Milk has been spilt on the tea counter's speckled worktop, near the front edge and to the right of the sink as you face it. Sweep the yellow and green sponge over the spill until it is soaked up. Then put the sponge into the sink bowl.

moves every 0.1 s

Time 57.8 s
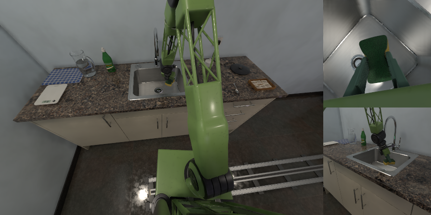C554 R520672451519591537589499455039e520508377

R503553506
R503552506
R502549506501499500500
R502541505
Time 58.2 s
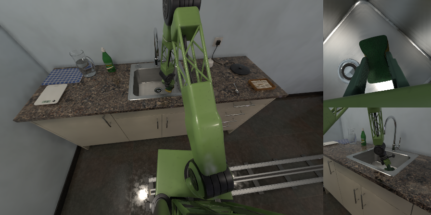C554 R521694453519591537589499455039e518525392

R502530503
R502520503
R501515503500500500540
R500510501500500500540
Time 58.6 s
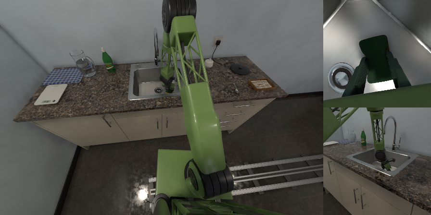C554 R522703455519591538589500455048e517534399

R500505500500500500540
R500502500500500500540
R500501500500500500539
R500500500
